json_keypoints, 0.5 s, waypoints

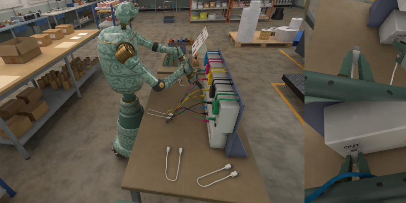R 611 -128 924, 64 -18 -75, -24 -97 2, 15. L 583 52 994, 61 -25 -75, -39 -92 -2, 15. Base. Camera 135 -1315 1674, 5 81 -58, 99 -9 -5
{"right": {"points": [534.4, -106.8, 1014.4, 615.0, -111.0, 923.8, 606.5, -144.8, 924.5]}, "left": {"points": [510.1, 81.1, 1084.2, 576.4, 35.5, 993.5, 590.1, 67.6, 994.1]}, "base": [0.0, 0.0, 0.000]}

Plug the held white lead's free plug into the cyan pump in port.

{"right": {"points": [549.4, -110.3, 1014.3, 629.9, -122.4, 925.5, 625.1, -141.8, 926.0]}, "left": {"points": [511.8, 81.2, 1083.5, 580.8, 42.4, 992.8, 588.7, 60.9, 993.1]}, "base": [-0.2, 0.1, 0.000]}
